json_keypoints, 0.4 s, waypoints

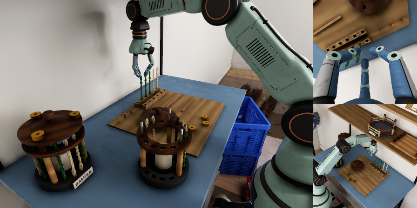R 571 -113 986, -1 1 -100, 83 56 0, 22, tips 0 -19 147, 16 10 147, -17 10 146. Base. Camera 103 558 1258, 44 -77 -47, -87 -50 0
{"arm": {"points": [571.6, -114.3, 1106.2, 553.3, -124.7, 986.1, 588.4, -101.1, 986.2], "thumb": [0.0, -18.9, 146.7], "index": [16.4, 9.7, 146.6], "middle": [-16.9, 9.8, 146.3]}, "base": [0.0, 0.0, 0.000]}

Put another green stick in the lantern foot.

{"arm": {"points": [599.6, -144.8, 1103.2, 580.9, -155.5, 983.2, 617.7, -133.9, 983.2], "thumb": [0.0, -19.1, 146.8], "index": [17.2, 10.0, 147.3], "middle": [-16.9, 9.6, 147.0]}}
